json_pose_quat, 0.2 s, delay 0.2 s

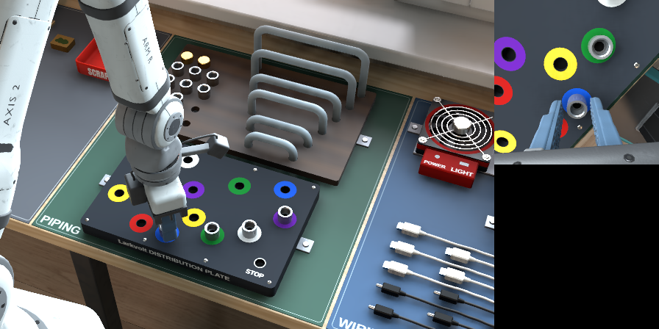R 385 -94 34, 0 0 -100, -81 -59 0, 30. Camera -251 -409 939, 64 19 -74, 27 -96 -1
{"arm": {"position": [0.385, -0.094, 0.034], "rotation": [0.001, 0.892, -0.453, 0.002], "gripper": 0.030}}

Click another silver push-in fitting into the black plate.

{"arm": {"position": [0.414, -0.085, 0.077], "gripper": 0.029}}
